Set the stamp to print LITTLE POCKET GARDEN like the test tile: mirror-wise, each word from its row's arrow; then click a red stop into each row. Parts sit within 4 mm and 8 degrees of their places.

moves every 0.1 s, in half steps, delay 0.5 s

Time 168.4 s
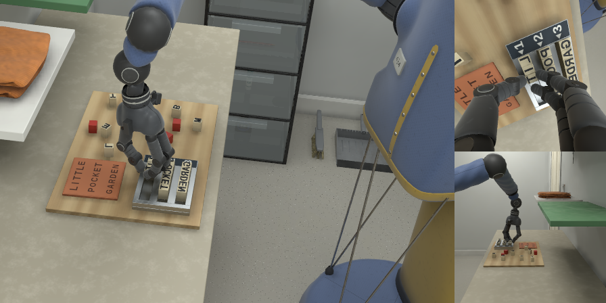C537 R483772585515599499586487451011t500482676i515519679m485512676e506650685

hold
R503490499i500504501
R504478499
R503468503499498502500i500503501
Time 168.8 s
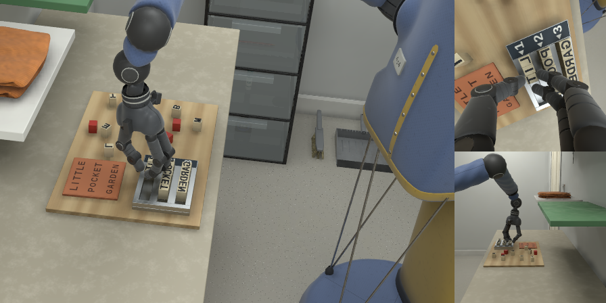C537 R483772586515599499586487451016t500479676i515522678m485515676e506650685

R499466510499492502500i500499500m500503500e511472505
R491474529499480502500t500499500m500504501e512472516
R483486553496462505500t500499501i500497500m500504502
R475494582494442506500
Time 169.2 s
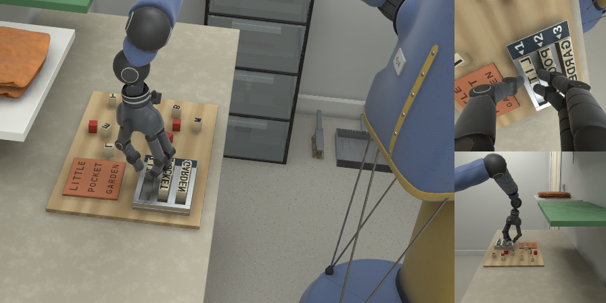C537 R483771586515599499586487451021t500477676i515524678m485517676e506650685

R465496606493426508500i500498500m500502501
R461496618493418508500i500499499e525464581
R463498620495414509500e530464578
R463496618496414511500e531468577
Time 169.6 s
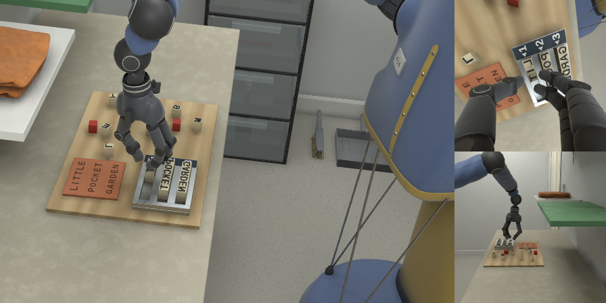C537 R482765589514599500590488457022t500477676i515525679m485519676e508644687

R461496618499414510500e531474575
R461496618499416510500e532476571
R462502616501418509500e532480566
R466504611503420509500e527492567
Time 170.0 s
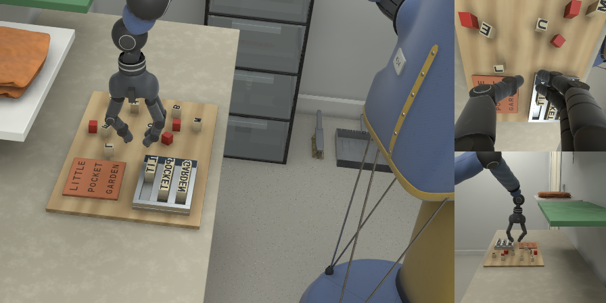C537 R475765610508600499599492506024t500476677i515523679m485522678e512638703

R468510603503424509500e514526578
R472512590504434508500e504556587
R479512567505454506500e498562573
R488508538503472503500e497548545
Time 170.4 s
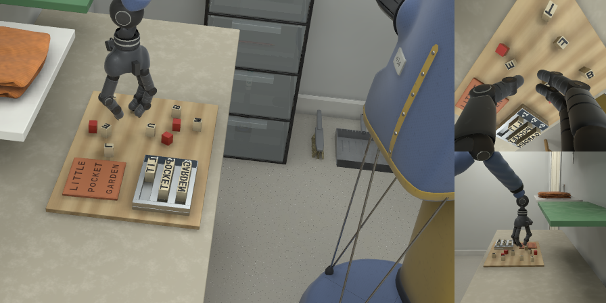C537 R466765635501600499577499564024t500476677i515522678m485522678e520631720

R496500513503486503500e496526520
hold
R503496497
hold
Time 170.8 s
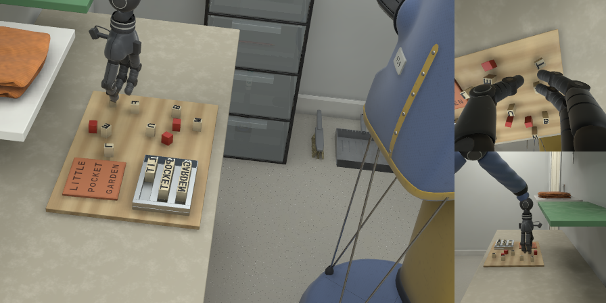C537 R459767657496600499533502595024t500476677i515523678m485522678e524634737

hold
R501506498e491518501
R501512498501502498500e487530502
R501520498e484536503
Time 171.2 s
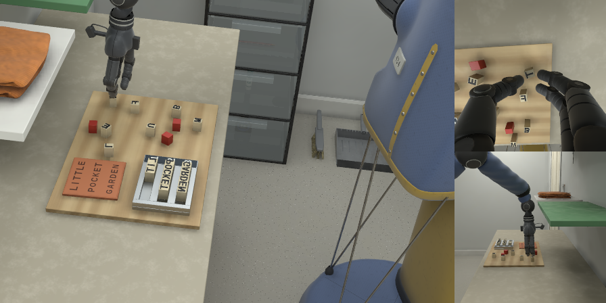C537 R457769663494600500519501598024t500476677i515523678m485522678e524640743

R501522496e486538506
R503518497e487538508
R503514499e491532510
R503504499e494520505
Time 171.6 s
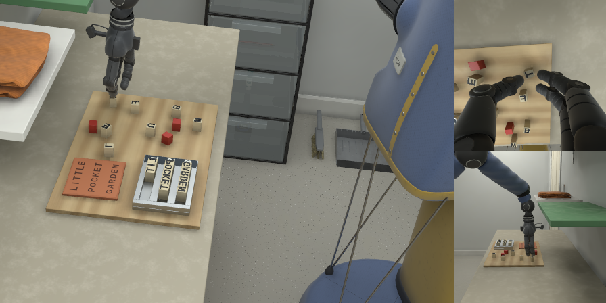C537 R457769663493600500520501598024t500476677i515523678m485522678e524641743

R503500499
hold
hold
hold
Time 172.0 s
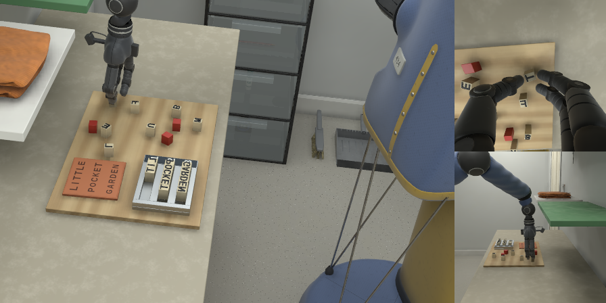C537 R457774663495600501521501598024t500476677i515523678m485522678e521648744

Rt500501500m500499500
Rt500505500i500496500m500495500
Rt500505500
Rt500504500i500496500m500495500
Ri500499500m500499500
Rt500504498i500498499m500498499
Rt500506497i500495498m500496498
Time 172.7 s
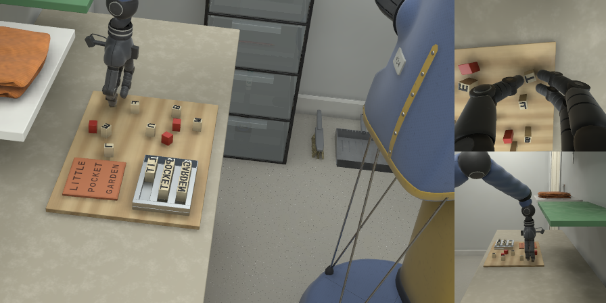C537 R457775662494600500520501598023t500476677i515523678m485522678e521650745

Rt500507497i500494498
Rt500506498i500493498m500496499
R503486499
R503470499
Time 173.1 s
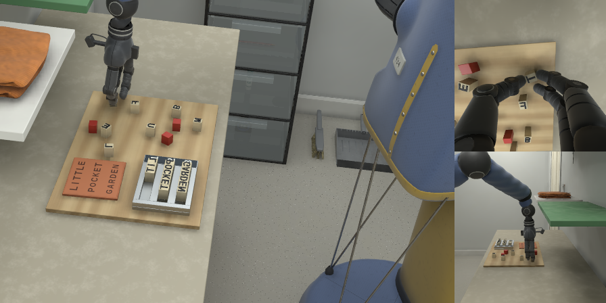C537 R457775662494600500520501598016t500480677i515520678m485517678e521650745

R504450495500502500500i500492498
R506436487501508498500
R513444464501522498500
R522466436500538494500e481488452
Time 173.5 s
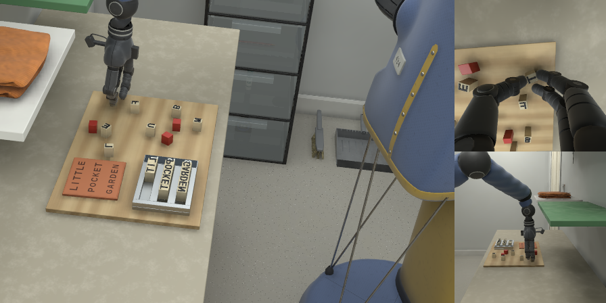C537 R457775662494600500520501598011t500483676i515520678m485513676e521650745

R529486406500556492500e466500429
R534494385501572490500e458512414
R540498372501578490500e454522404
R543498369503580490500e457524401
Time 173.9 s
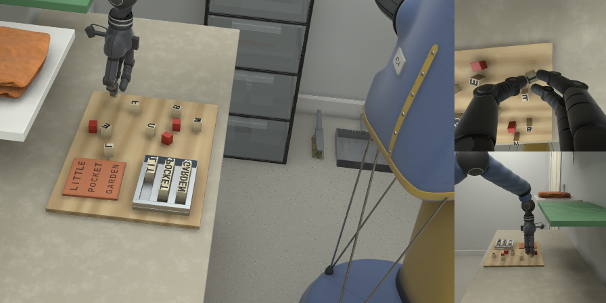C537 R457766661495600500523501597011t500483676i515520678m485512676e522646745

R543496367505582489500e459526395
R543498367507586490500e463530390
R542498364507586490500i500491497m500499500e473514383
R541500366509584490500e483502378
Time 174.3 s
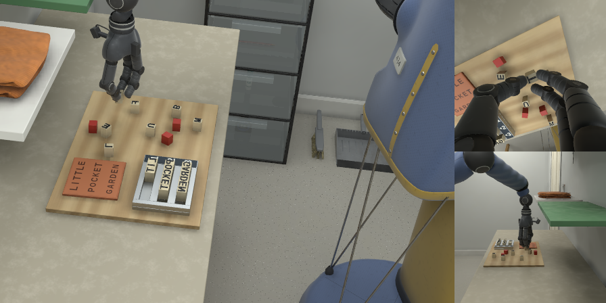C537 R462762644501600502558498581011t500483676i515520678m485512676e516644731

R542500373511580491500e493490374
R538504384513572491500e504480378
R530504403510560495500e514472395
R520502435508542496500e512482428
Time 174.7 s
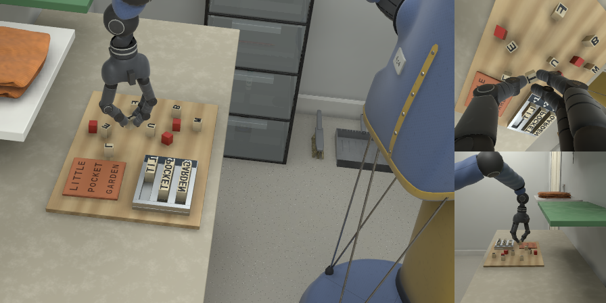C537 R471762616510599503594490534011t500483676i515520678m485512676e508649709

R513500464503524497500e503500463
R506500487500510500500
hold
hold
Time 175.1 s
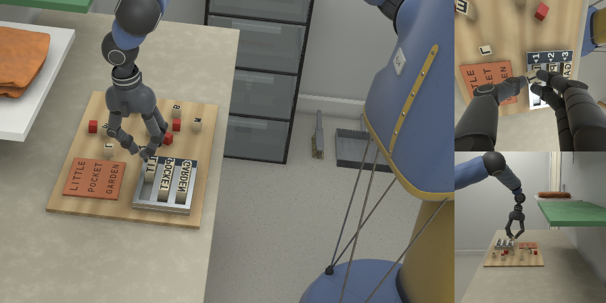C537 R479763589519598504596483476010t500483676i515520678m485511676e507646682

hold
hold
R501502498502508494500
R500510500503514490500
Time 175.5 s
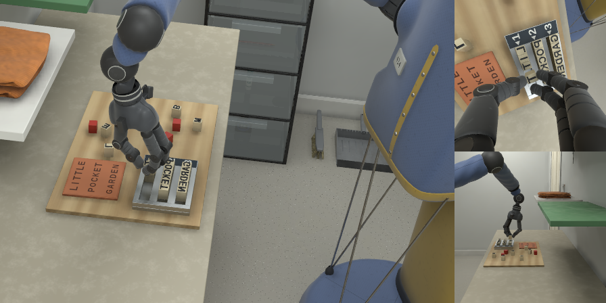C537 R482764580522598504588483456010t500483676i515520678m485511676e509643672

R500518500502510492500
R502522501503504499500
R504520499
R504514499
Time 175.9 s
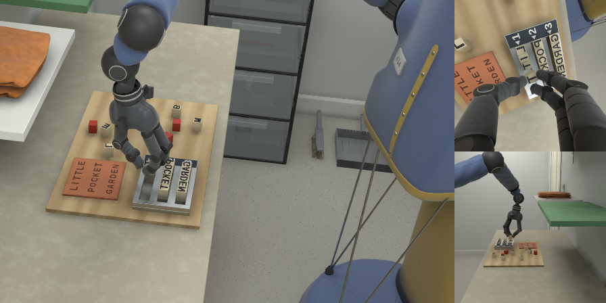C537 R482764579522598504588482455010t500483676i515520678m485511676e509643672

R498508499
R496504501
R499504502500500506500t500505499i500490497
R506504502501500511500
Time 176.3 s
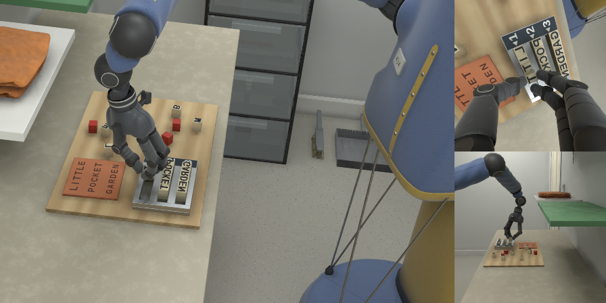C537 R482768580526597504584480449010t500483676i515520678m485511676e507648671

R510502501500500513500
R510500501501500511500
R506498500500500506500t500504498i500492497m500501500
Rt500504499i500494498
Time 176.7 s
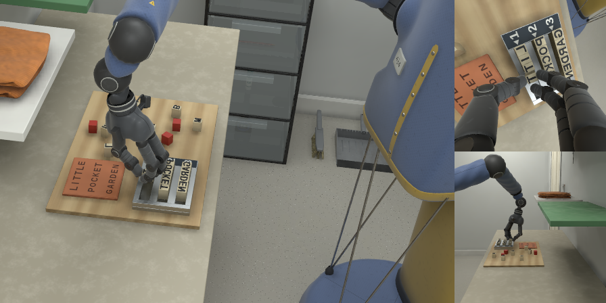C537 R481770580525597504584480449010t500483676i515520678m485511676e506649671

Rt500503499m500502501
Rt500505498i500493497m500501500
Rt500504499i500494498m500499500
Rt500501500i500498500m500499500
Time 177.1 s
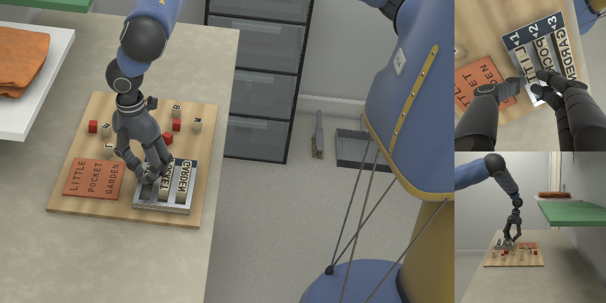C537 R483771581518598505585487449010t500482677i515519678m485511676e507648673

R503498499t500499500i500501500m500501500
Rt500498500i500502500m500503500
Rt500496500i500503500m500504500
Rt500495500i500504500m500505500
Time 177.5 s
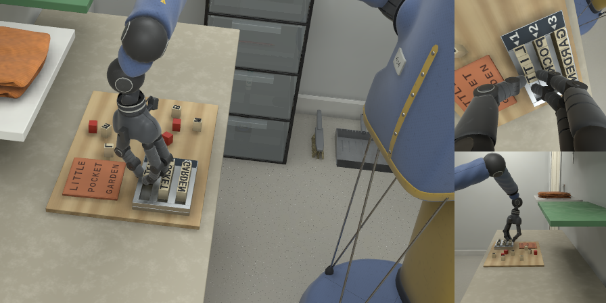C537 R483771581517598504585487449011t500482677i515519678m485512677e507648673

Rm500507501
Rm500506501
Ri500503500m500505501
Ri500503500
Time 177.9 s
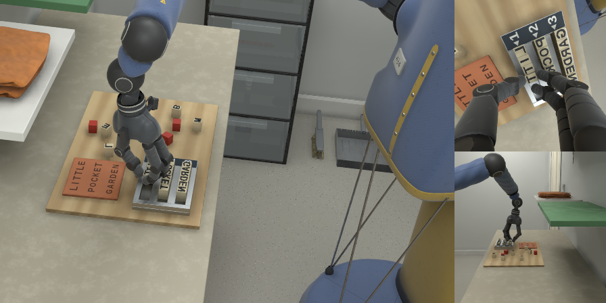C537 R483771581517598504585487449015t500480677i515521679m485513677e507648673

R503496499i500504500
R504484499
R504470501
R501464503499494502500i500500501
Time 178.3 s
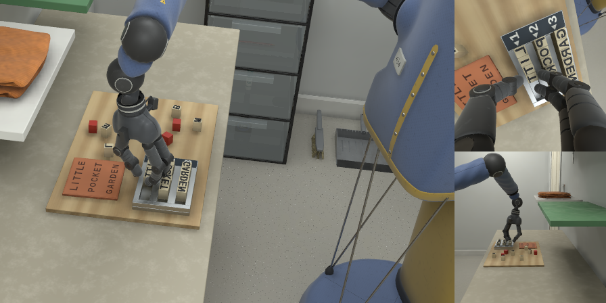C537 R483772581517598504585487449023t500476677i515523678m485520677e507648673

R499468504497486501500i500497500m500501500
R493480508496468501500e511476499
R488492517492446500500e512474502
R485498522487424500500e513472506
R480496530485410502500e514468510
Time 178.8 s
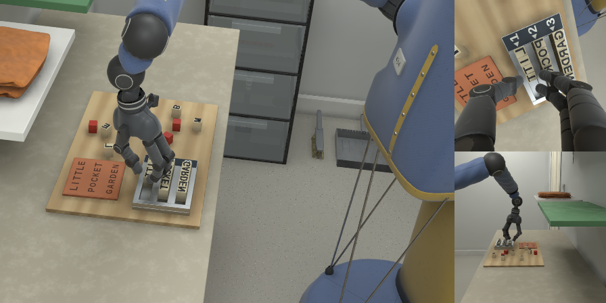C537 R483769581517598504585487449026t500476677i515526678m485522678e507646674

R478496531487402502500e516466509
R478496531487400502500e517466507
R478498531487398502500e519466506
R477496533487398502500e519464506
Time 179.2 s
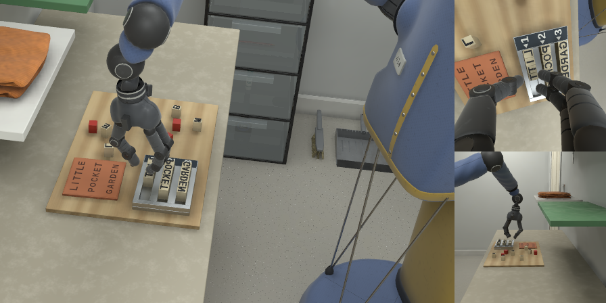C537 R481765583516599504595486471025t500476677i515524678m485523678e510641675

R477498533489400503500e520466502
R478496531491400503500
R478496531491398503500
R478496531492398504500
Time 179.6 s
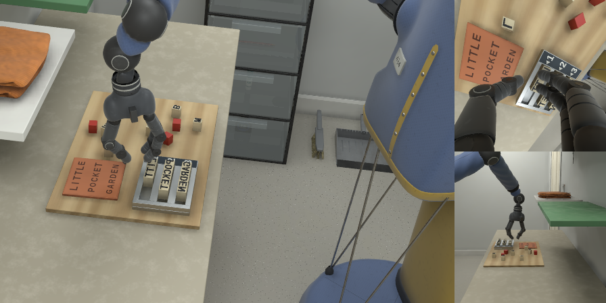C537 R476765590512599504591487540025t500476677i515524678m485523678e513633677

R477498533492398506500
R478498531494400505500e522470490
R478500531494404505500e516476488
R478504529496406505500e503494505
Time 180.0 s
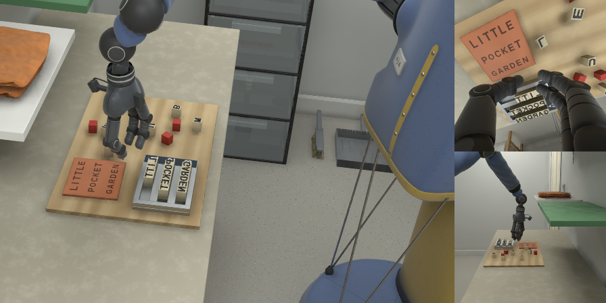C537 R471765597509600502540494592025t500476677i515523678m485523678e518624678

R481510528496412505500e481524534
R483516526499420504500e465548552
R488514519499440502500e466550548
R493508510499462502500e475538532
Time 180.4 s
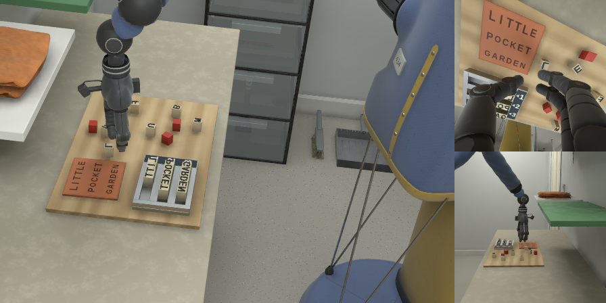C537 R465765604505600501467500594025t500476677i515523678m485523678e523617677

R499502504501480503500e485524516
R502498501
hold
hold
